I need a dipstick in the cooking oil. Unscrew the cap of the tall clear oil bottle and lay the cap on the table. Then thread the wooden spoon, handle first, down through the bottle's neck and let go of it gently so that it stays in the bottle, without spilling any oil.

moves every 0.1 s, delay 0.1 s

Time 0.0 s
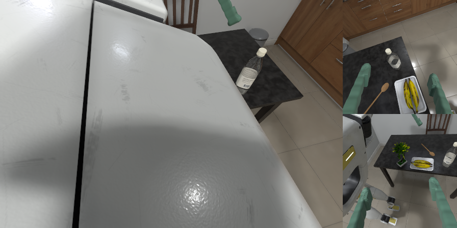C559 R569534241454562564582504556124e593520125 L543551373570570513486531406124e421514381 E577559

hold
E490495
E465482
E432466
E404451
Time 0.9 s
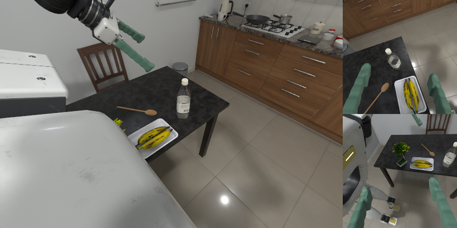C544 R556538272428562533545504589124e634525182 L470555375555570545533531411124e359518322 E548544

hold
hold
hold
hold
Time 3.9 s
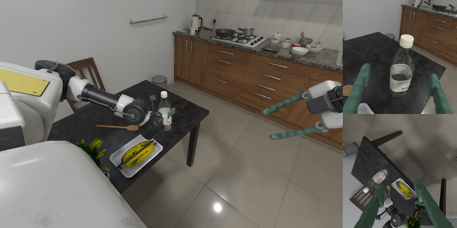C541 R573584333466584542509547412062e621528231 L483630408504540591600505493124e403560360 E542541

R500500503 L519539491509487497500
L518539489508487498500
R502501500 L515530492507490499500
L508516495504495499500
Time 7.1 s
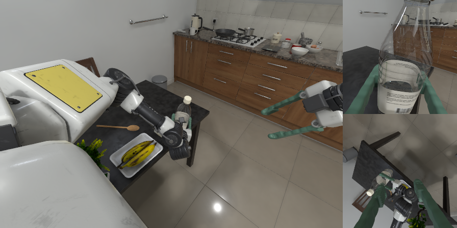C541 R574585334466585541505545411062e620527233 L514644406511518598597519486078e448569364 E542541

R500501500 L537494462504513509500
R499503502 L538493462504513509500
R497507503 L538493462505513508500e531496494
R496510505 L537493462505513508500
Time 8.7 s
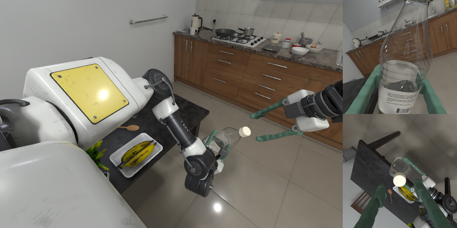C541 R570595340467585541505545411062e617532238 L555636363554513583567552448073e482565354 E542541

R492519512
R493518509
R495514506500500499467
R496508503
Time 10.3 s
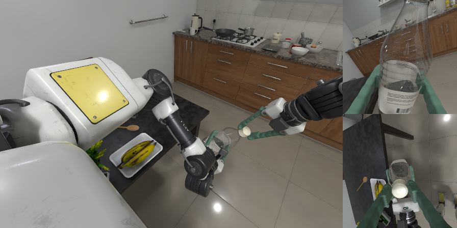C541 R566605345468586540573550453035e612530243 L555636363554514583568552448073e482565354 E542541

R501500500516459481500
R500500500516459480500
R500500500516459480500
R500500500516459480500
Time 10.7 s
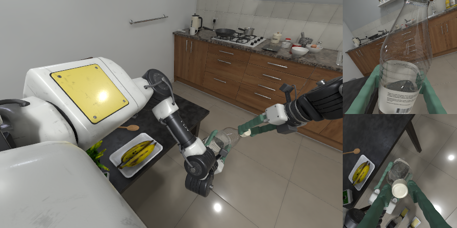C541 R566604345467585541594528517035e611524242 L555636363554514583568552448073e482565354 E542541

R500500500516459480500e493480500
R500500500516459480500 L500499499
R500500500516459480500
R500501500516460480500
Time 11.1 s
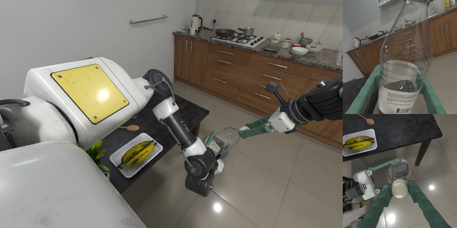C541 R566605345467585541569493572035e609516242 L556637363554514583568552448073e482565354 E542541

R500500500516460479500
R501500500515462481500
R501500500509476488500
R500500500503492495500
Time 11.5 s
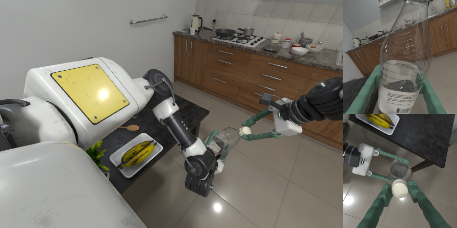C541 R566605345466585540514462592035e606510242 L556636363554514583568552448073e482566354 E542541

hold
hold
R501500500500500499523
hold
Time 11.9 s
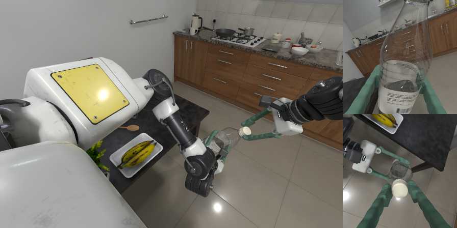C541 R566605345467585540511461592035e605509243 L556636363554514583568552448073e482566354 E542541

hold
hold
R500498499500501500503
R503489495
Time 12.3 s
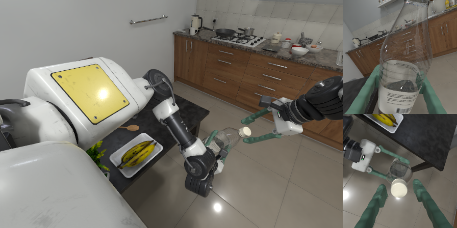C541 R566605345468586540511461592060e605509243 L556636363554513583568552448073e482566354 E542541

R508479490500500500505 L498500502
R512469485 L488501512499496498500
R514464482500500500504 L476503524498492495500
R514462482 L467505533497489493500
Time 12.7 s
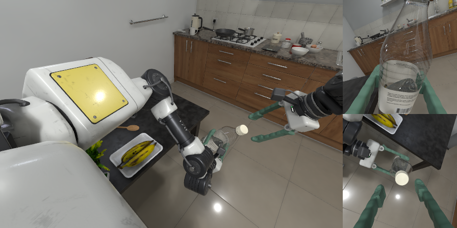C541 R570595340468586541511461591068e607503238 L552637366551514585571550450073e480566355 E542541

R513463483 L465505536497488493500
R511468485 L464506537497487493500
R509476488 L464506537497487492500
R505488493 L464505537497487492500
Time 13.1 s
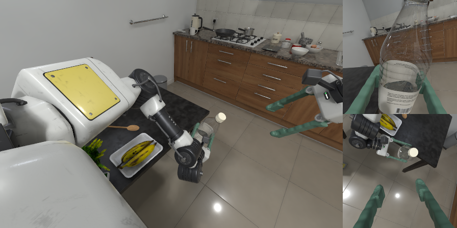C541 R575580333468585541511461591070e610494227 L537640382536513592584539462073e470567359 E542541

R502496498 L464505536496487493500
L464506536496488493500
L464506537497488492500
L464505536497488492500
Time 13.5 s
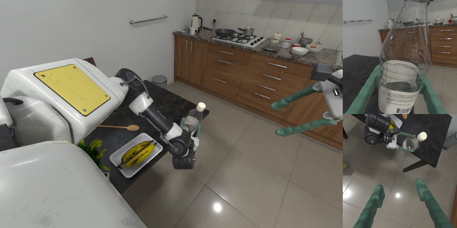C541 R576578332468586541511461591070e611492225 L522642398520515597593526476073e458569362 E542541

L464505535496487493500
L464506535496488493500
L464506536496488492500
L465505536496488492500
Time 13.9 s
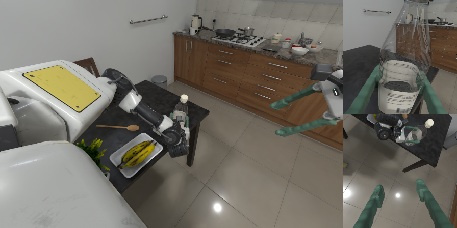C541 R576578332468586541511461591070e611492225 L506645413504519598599514493073e447569364 E542541

L465505535496488493500
L468506531497489494500
L472505527498490494500
L480506519498493496500
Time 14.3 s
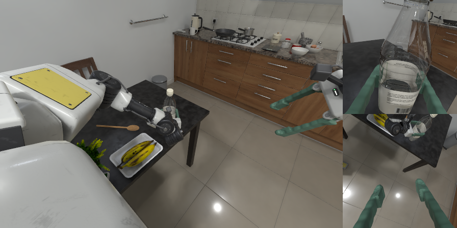C541 R576578332468586541511461591070e611492225 L492648428489525596599504510073e437571364 E542541

L488508512498496497500
L494510506
L497513503500499499500
L499515500
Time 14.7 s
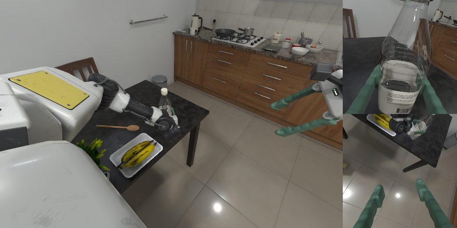C541 R576578332468586541511461591070e611492225 L487652433485527595599500516073e434573363 E542541

L500514499e503509497
L500509499e500506498
Le500502499
hold
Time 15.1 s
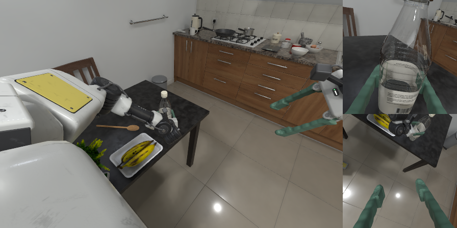C541 R576578333468586541511461591070e610492226 L487656434484527595599500517073e436576363 E542541

hold
hold
hold
L499504499499500500531
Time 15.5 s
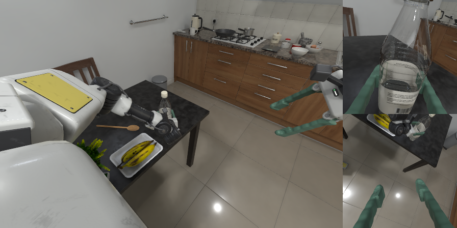C541 R576578333468586541511461591070e610493226 L487656434484527595599500517073e436576362 E542541

L500503498
L501499487
L503493474
L505484464499502501500
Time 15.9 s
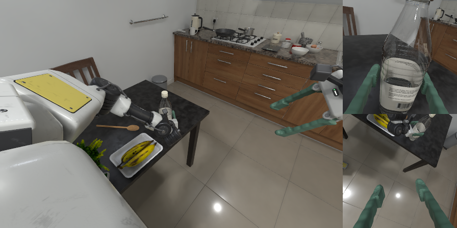C541 R576578332468586540511461591070e610492225 L487656430484528595599500517094e435576362 E542541

L506479460497505503500
L502476469494510506496
L497476481490515510491
L494475492488519513500
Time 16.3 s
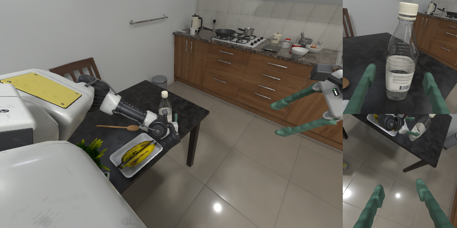C541 R576578332468586541511461591070e610493226 L489647416492534594600508505104e426574363 E542541

L492476499486521514489
L491476501485522515500
L490476501484523515495
L490477501484523514500
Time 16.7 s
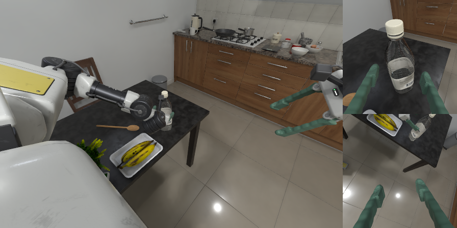C541 R576578332468586541511461591070e611493225 L486637414512552584592526471089e408558362 E542541

L490477502484522514496
L490477502485522515500
L491477502485522515500
L492477503484522515500
